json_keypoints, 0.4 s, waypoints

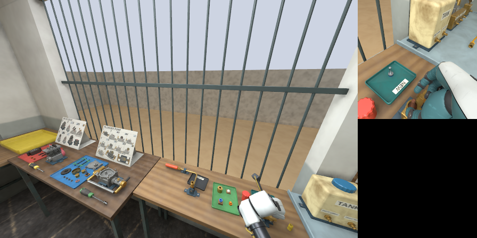R 473 -475 110, 48 -6 -87, -13 -99 0, 16, tips 15 25 124, 15 69 126, 7 43 74, -10 41 66, -21 39 60. Base. Camera 88 -11 735, 93 -7 -35, -7 -100 0
{"arm": {"points": [415.0, -467.0, 214.6, 475.4, -456.8, 109.8, 470.8, -492.7, 109.9], "thumb": [15.1, 24.8, 124.4], "index": [15.2, 68.5, 125.7], "middle": [6.6, 43.5, 74.0], "ring": [-9.9, 40.6, 65.8], "little": [-21.4, 38.7, 59.7]}, "base": [0.0, 0.0, 0.000]}

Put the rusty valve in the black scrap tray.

{"arm": {"points": [413.8, -467.2, 202.9, 474.4, -456.9, 98.2, 469.8, -492.8, 98.3], "thumb": [15.0, 24.7, 124.4], "index": [15.1, 68.2, 125.7], "middle": [6.6, 43.6, 74.2], "little": [-21.2, 38.7, 59.7]}, "base": [-0.1, 0.1, 0.000]}
